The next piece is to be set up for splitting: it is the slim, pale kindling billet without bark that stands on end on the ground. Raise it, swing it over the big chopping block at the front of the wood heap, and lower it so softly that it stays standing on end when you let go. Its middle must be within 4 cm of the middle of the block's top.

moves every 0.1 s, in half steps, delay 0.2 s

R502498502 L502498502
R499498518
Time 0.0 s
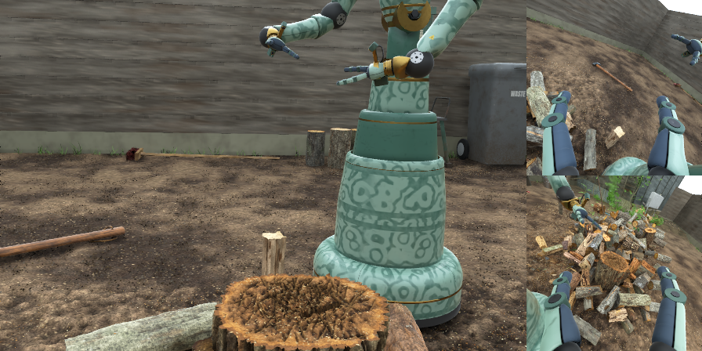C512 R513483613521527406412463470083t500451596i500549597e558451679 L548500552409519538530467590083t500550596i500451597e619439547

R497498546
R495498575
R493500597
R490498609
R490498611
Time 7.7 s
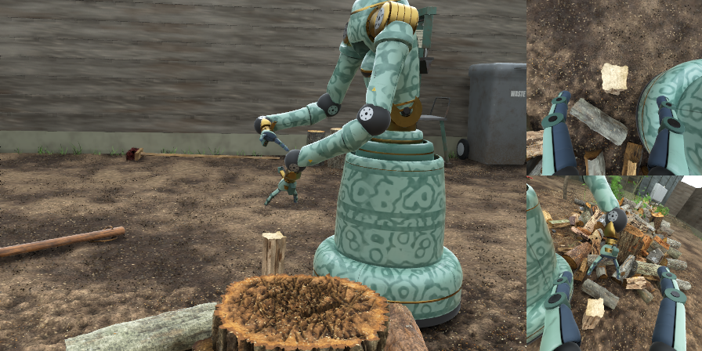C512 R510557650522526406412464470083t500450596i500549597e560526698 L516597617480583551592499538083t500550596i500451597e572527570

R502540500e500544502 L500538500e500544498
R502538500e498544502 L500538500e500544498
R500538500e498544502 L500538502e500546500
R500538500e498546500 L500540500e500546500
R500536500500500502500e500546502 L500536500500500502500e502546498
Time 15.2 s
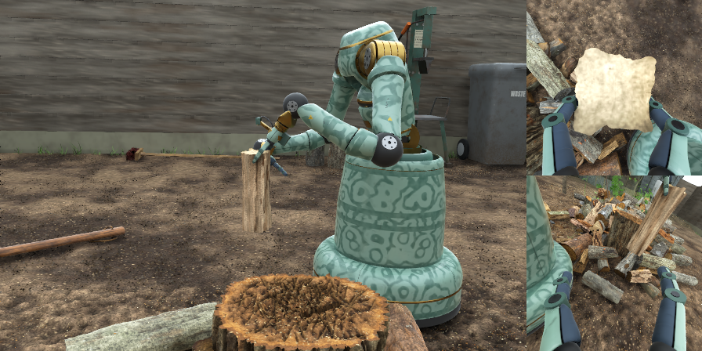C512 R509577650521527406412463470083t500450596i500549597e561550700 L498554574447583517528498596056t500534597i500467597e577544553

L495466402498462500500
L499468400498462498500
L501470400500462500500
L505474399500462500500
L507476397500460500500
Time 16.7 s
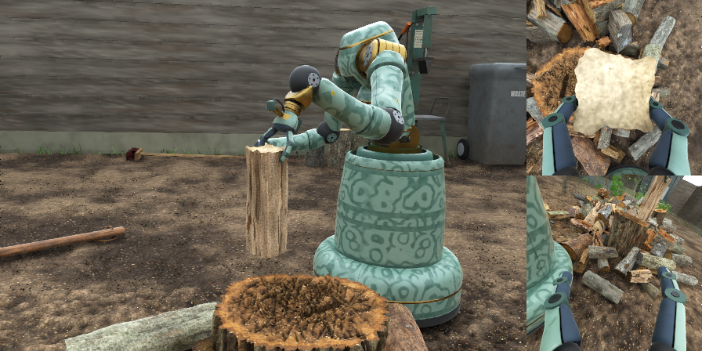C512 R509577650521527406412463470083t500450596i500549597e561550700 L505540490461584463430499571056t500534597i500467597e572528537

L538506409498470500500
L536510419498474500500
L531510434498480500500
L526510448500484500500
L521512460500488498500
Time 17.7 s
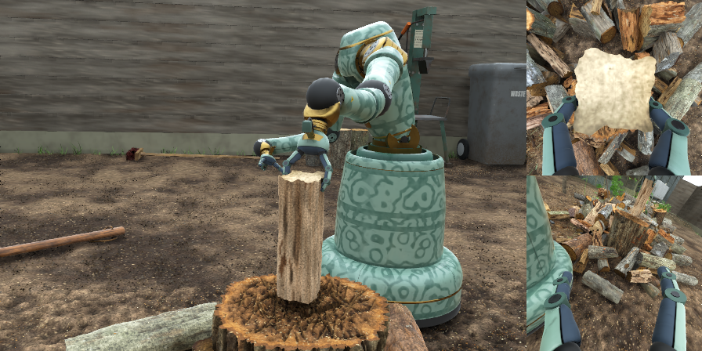C512 R509577650521527406412463470083t500450596i500549597e561550700 L518546456478584451410501543056t500534597i500467597e562512531

hold
hold
hold
hold
L502494504
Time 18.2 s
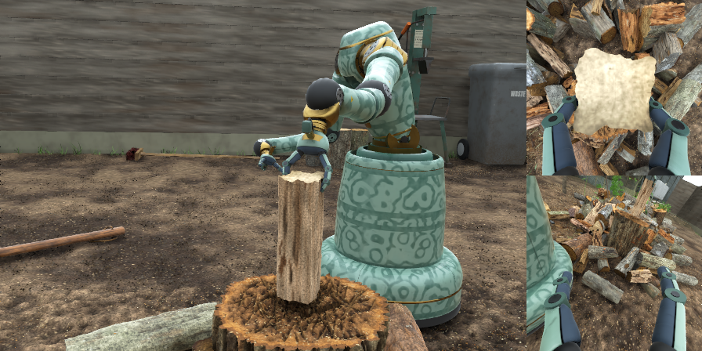C512 R509577650521527406412463470083t500450596i500549597e561550700 L518546456478584451410501543056t500534597i500467597e562512531

hold
L502494504
hold
L502494504
hold
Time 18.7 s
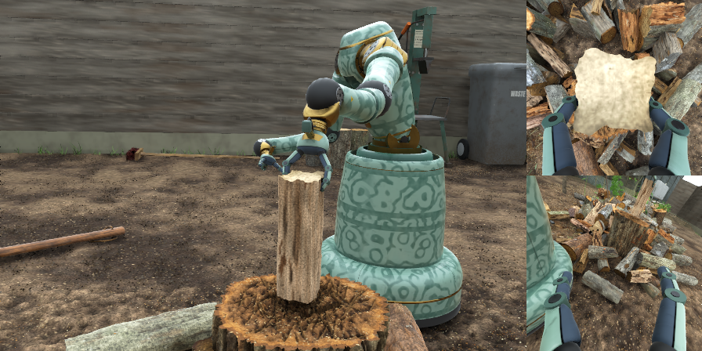C512 R509577650521527406412463470083t500450596i500549597e561550700 L518546457478584451410501543056t500534597i500467597e562513531

L502498504
L502506506
L502512506500502500500
L502514506
L502510506
L502508504
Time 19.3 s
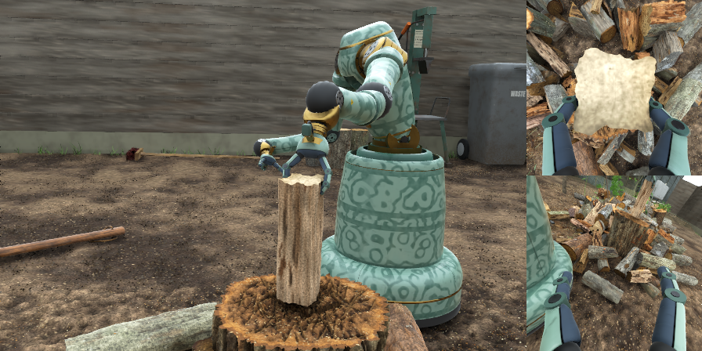C512 R509577650521527406412463470083t500450596i500549597e561550700 L518548457477585452410501543056t500534597i500467597e562514531

L502504504
L502502504
L500500504
L500500502
L502500502
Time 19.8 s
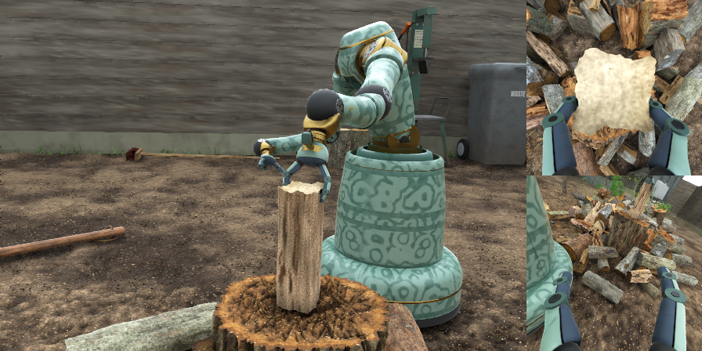C512 R509577650521527406412463470083t500450596i500549597e561550700 L518551457477585452410501543056t500534597i500467597e562515532

hold
hold
Lt500480498i500530493
L502496504t500500501i500500501
Lt500502500i500498500
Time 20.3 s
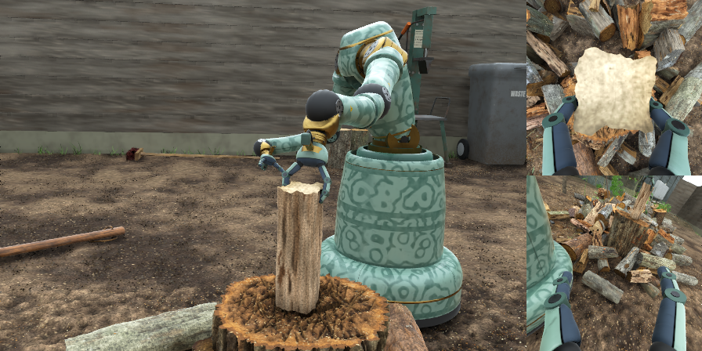C512 R509577650521527406412463470083t500450596i500549597e561550700 L518552457477584452410501543056t500534596i500467597e562514532

Lt500504500i500496500
Lt500509499i500490500
Lt500516498i500485499
Lt500512499i500488499
Lt500505500
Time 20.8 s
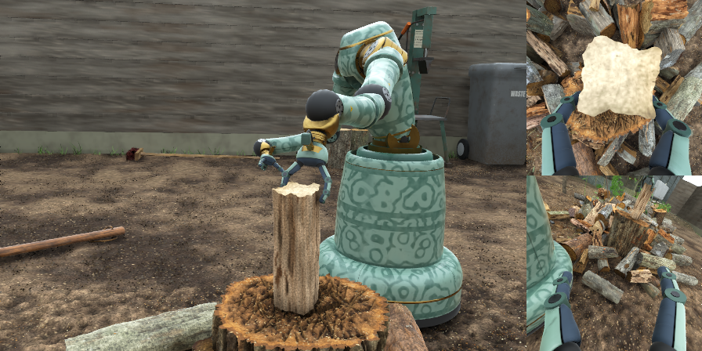C512 R509577650521527406412463470083t500450596i500549597e561550700 L518552457477585452410501543066t500540596i500463597e562515532

Lt500499501i500498500
L502494502
L505484508
L507470516
L512452525
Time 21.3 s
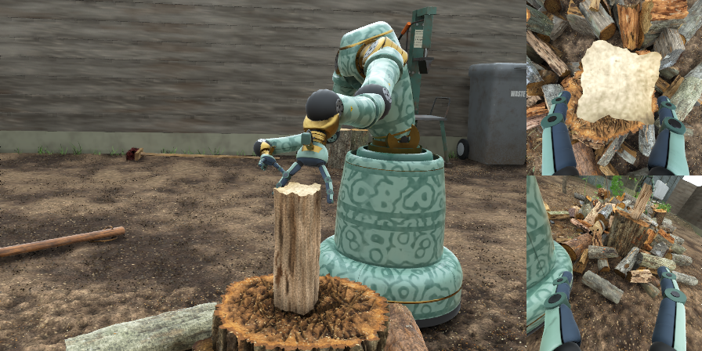C512 R509577650521527406412463470083t500450596i500549597e561550700 L518551457477585452410501543083t500550596i500451597e562515532

L516434531e542508493
L516416531e537494489
L514408527
L509418519
L507436514
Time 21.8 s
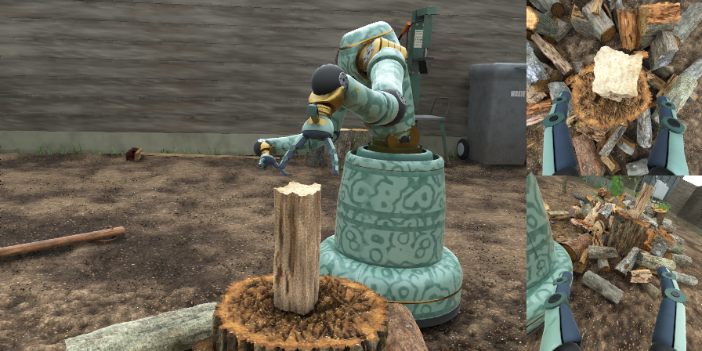C512 R509577650521527406412463470083t500450596i500549597e561550700 L521538463477584452410501543083t500550596i500451597e571517530

L505462508
hold
hold
hold
hold
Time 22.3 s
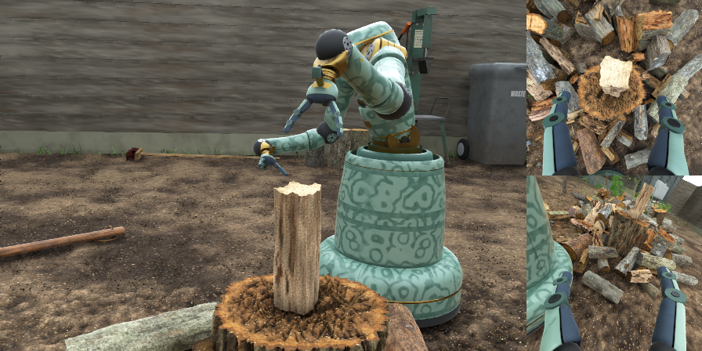C512 R509577650521527406412463470083t500450596i500549597e561550700 L522524466477585452410501543083t500550596i500451597e572513528

hold
hold
hold
hold
hold
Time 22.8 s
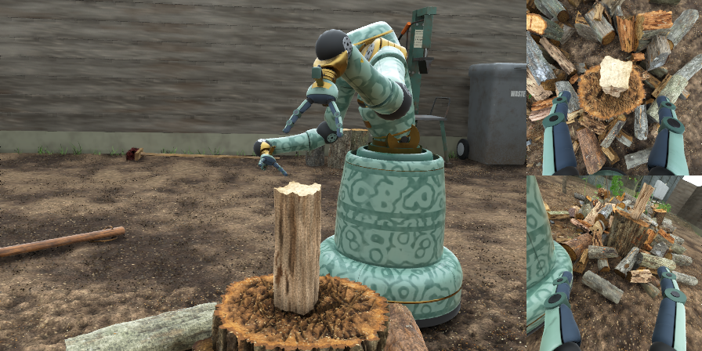C512 R509577650521527406412463470083t500450596i500549597e561550700 L522524466477585452410501543083t500550596i500451597e572513528

hold
hold
hold
hold
hold
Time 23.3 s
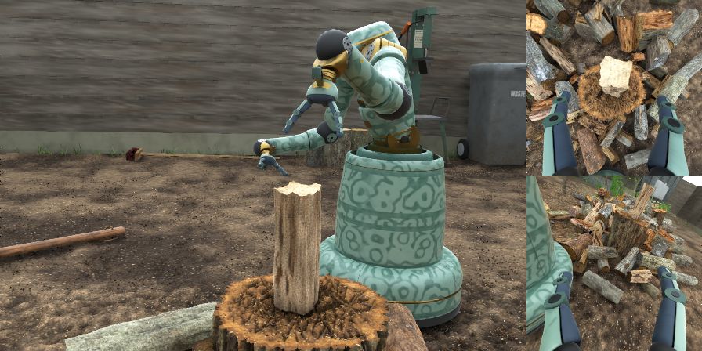C512 R509577650521527406412463470083t500450596i500549597e561550700 L522524466477585452410501543083t500550596i500451597e572513528

done
